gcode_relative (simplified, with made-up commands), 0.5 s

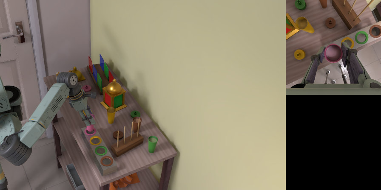R 555 -196 141, 34 -17 -92, -44 -90 0, 44. Base. Camera 117 -1295 1288, 42 64 -64, 87 -49 8

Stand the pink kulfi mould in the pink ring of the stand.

G91 G1 X1.3 Y-0.4 Z-26.6 A0.2 B0.5 C0.0 S39.9
